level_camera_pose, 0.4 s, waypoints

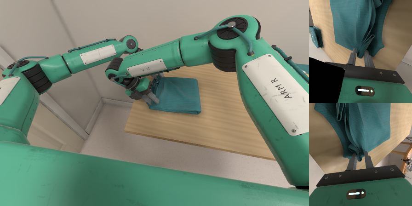R -3 522 366, 63 76 -14, 74 -65 -17, 24. L 23 519 520, 66 74 -15, -72 68 17, 24. Base. Camera 558, 0 82 57, 100 0 0
R499631341563576486574435483024 L506630380566574485428568517024 B500500500

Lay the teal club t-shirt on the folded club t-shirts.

R492628343526596494594473479024 L498628381527596494406527522024
